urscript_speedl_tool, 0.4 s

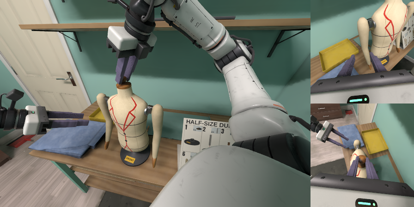R -118 131 368, -44 83 34, 60 -1 80, 26. L -330 319 355, 58 55 60, 73 -1 -68, 58. Base. Head -47 33. Camera 594, 0 55 84, 100 0 0

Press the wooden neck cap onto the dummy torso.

speedl(in_tool([0.000, -0.001, 0.002, 0.00, 0.01, 0.00]), a=5) # right
rq_move(135) # right
speedl(in_tool([0.000, 0.000, 0.000, 0.00, 0.00, 0.00]), a=5) # left
rq_move(138) # left
set_base([0.000, 0.000, 0.000])
set_head([0.00, 0.00])
